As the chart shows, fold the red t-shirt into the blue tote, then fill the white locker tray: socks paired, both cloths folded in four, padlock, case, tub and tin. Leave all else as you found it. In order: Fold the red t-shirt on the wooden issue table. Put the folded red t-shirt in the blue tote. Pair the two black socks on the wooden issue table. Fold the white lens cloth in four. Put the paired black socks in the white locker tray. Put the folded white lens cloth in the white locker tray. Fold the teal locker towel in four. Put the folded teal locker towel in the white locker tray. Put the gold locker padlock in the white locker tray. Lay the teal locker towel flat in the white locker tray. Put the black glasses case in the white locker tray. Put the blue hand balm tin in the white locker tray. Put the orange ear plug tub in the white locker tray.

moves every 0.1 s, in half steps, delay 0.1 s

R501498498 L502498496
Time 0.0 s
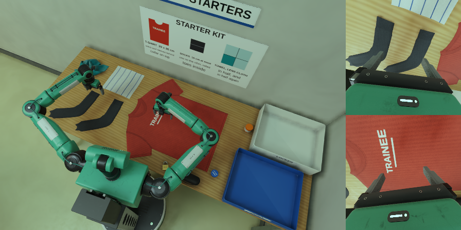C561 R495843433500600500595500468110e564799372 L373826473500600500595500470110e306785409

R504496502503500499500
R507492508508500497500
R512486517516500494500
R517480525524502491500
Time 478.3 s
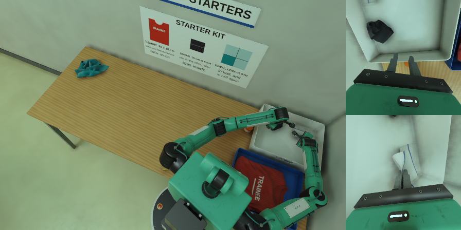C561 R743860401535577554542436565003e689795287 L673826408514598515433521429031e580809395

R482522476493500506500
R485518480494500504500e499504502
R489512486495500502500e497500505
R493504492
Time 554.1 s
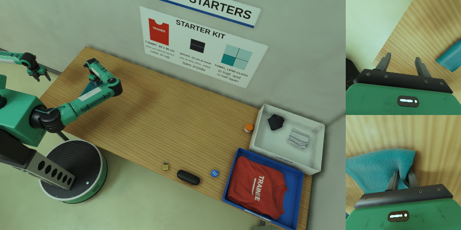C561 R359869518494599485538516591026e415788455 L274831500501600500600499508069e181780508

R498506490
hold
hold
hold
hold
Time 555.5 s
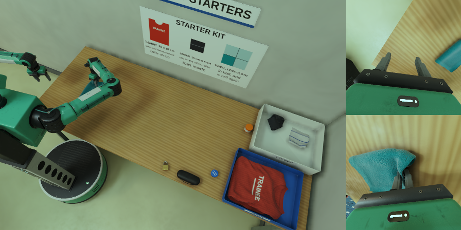C561 R358868516489596473536529588009e413790456 L274831500501600500600499508069e181780508

R499506493498500499495
hold
hold
R499500493500500500500e499496502
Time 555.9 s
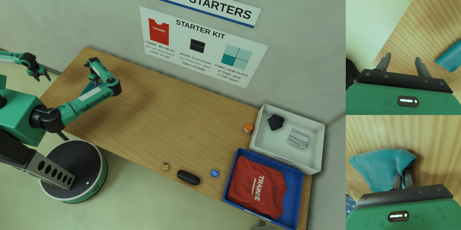C561 R358868515489596473537529588009e413790456 L274831500501600500600499508069e181780508

R499494493502500501500e502492501
R499486493504500500500
R498476490505500498500
R498468490508500497500
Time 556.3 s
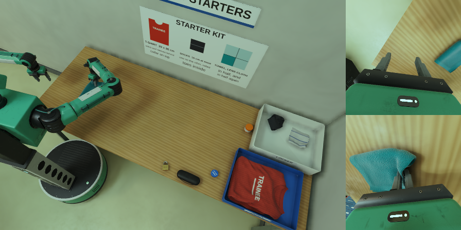C561 R358867515490596475537527589009e414788456 L274831500501600500600499508069e181780508

R496466489508500497500
R494468489505500498500
R494468489505500498500
R494468489505498498500
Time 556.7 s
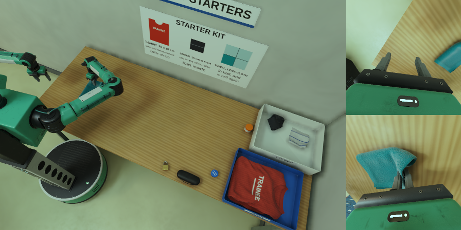C561 R357860513492598480537522590009e417784453 L274831500501600500600499508069e181780508

R495470487505500498500
R496476489505500498500
R499484493
R498490495
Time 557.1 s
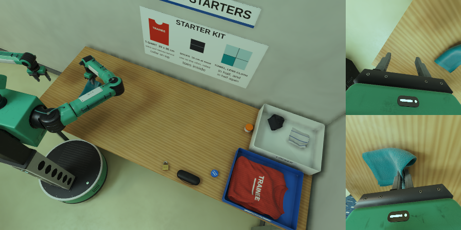C561 R356855511493598484537518591009e419782452 L274831500501600500600499508069e181780508

R499496497
hold
hold
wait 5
R498492495
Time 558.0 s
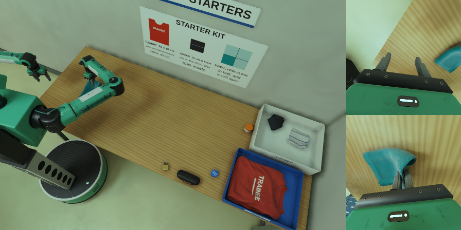C561 R356854511493598484537518591009e419781451 L274831500501600500600499508069e181780508

R495484491503500499500
R495472487e503482499
R493466481503500499500
R492462479
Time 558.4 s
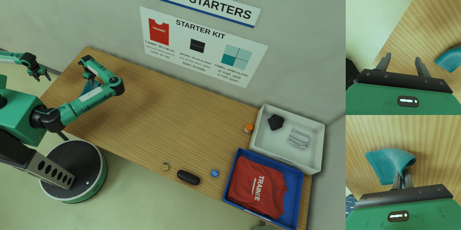C561 R356852509493599485537517591009e420779451 L274831500501600500600499508069e181780508

R492462479503500499500
R491460481
R491460481503500499500
R493460481
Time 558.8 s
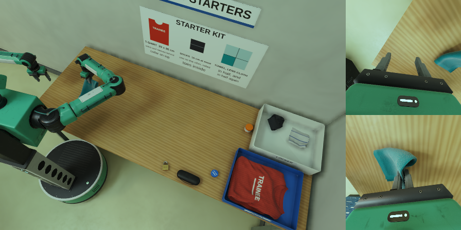C561 R354844505494599486538515591009e422775449 L274831500501600500600499508069e181780508

R494460480503498499500
R493458481504498497500
R495456482504498497500e505474494
R498454481505498498500e507470490
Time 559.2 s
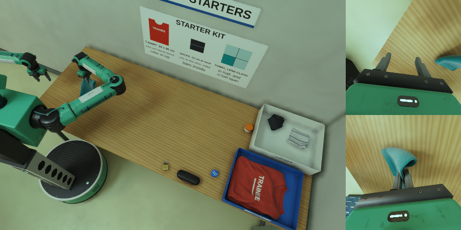C561 R353836502495599488537513592009e424772447 L274831500501600500600499508069e181780508

R498454481505498498500e507476490
R498454481505496498500
R497454483505496498500
R501452487505494498500 L499500497
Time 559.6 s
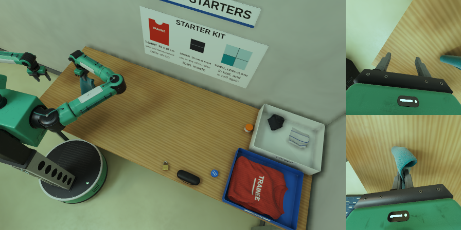C561 R352827498497600491536509593009e425766445 L274831500501600500600499508069e181780508

R507450490506490496500
R515448496508484497500
R522446501509480495500
R524446505509478495500
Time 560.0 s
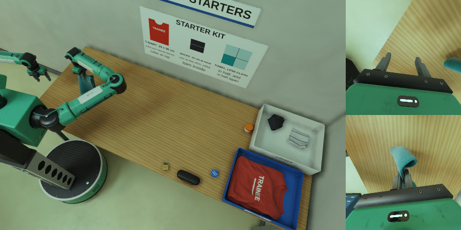C561 R354817497499600495530505595009e427762442 L274831500501600500600499508069e181780508

R524444505510476493500e504470486
R524444505510476493500
R524444505509476495500
R524446505509476495500
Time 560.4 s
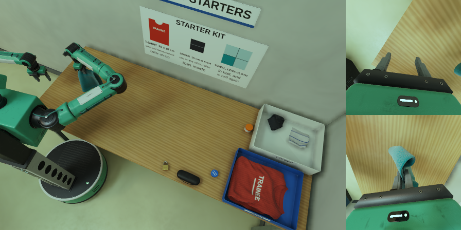C561 R359806498503600502514498599008e428756438 L274831500501600500600499508069e181780508

R526446506511476496500
R526444506511478494500
R522446506509478495500
R516458503506482496500
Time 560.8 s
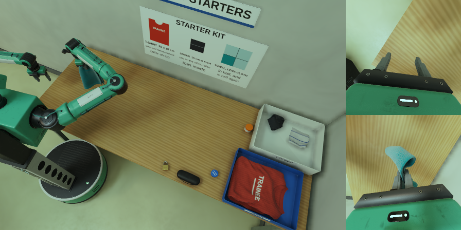C561 R364795500505600509498491600008e430753434 L274831500501600500600500508069e181780508

R512470503506488496500
R506484501
R501494498503496499500
hold
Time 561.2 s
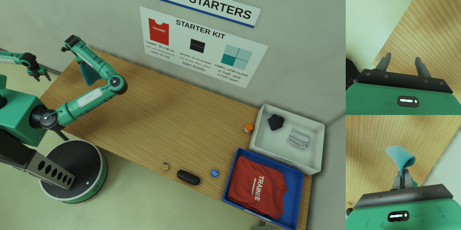C561 R367788501506599513489488599008e431751433 L274831500501600500600500508069e181780508

hold
hold
hold
hold
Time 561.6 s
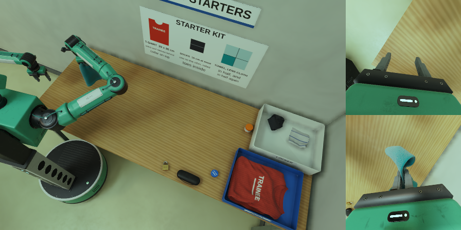C561 R367788501506599513488488599008e431751432 L274831500501600500600500508069e181780508

hold
hold
hold
hold
